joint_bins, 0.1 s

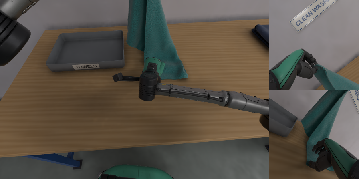R joints 69 27 -88 108 -2 -89 93, 547 -19 27, 43 -6 -90, 89 -14 43, 34, tips 15 23 125, 21 72 126, 4 72 125, -13 72 122, -28 75 109. L joints 97 19 -62 83 23 -74 54, 704 26 375, 58 -1 -82, -82 1 -58, 1, tips 15 -41 122, 21 -58 125, 4 -57 125, -12 -52 121, -27 -54 109. Torso joints 211. Base. Head 5 45. Camera 149 7 450, 58 6 -81, 9 -100 -1

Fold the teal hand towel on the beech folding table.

128 127 132 126 136 126 125 103 128 128 128 128 128 128 128 128 128 128 128 128 128 128 128 128 128 128 128 128 128 128 0 128 128 128 128 128 128 128 128 128 128 128 128 128 128 128 128 128 128 128 128 128
